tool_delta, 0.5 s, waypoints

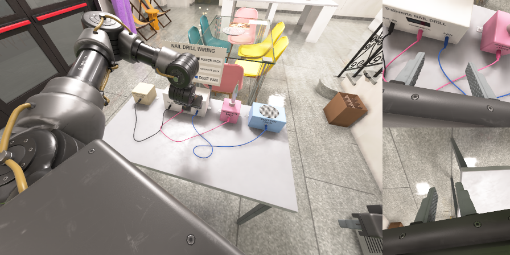R 456 502 61, 2 98 18, -100 0 10, 32. L 5 469 535, 16 79 59, 96 0 -27, 70. Camera 1475, 0 77 64, 100 0 0

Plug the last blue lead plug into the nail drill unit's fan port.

done
